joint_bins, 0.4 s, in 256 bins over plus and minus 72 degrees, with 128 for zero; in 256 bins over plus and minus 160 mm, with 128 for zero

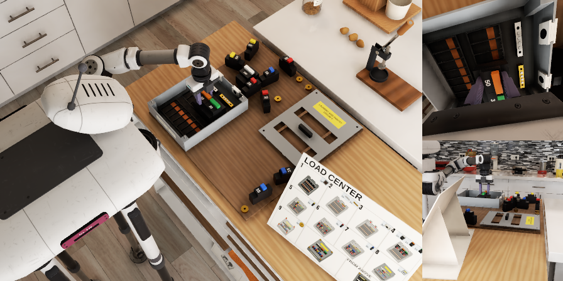R joints -85 107 68 124 63 97 -134, 578 107 85, 0 0 -100, 100 -1 0, 40. Torso joints 527. Base. Camera -8 -806 1476, 30 45 -84, 78 -62 -6

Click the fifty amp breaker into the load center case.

128 128 128 128 128 128 128 69 127 128 128 128
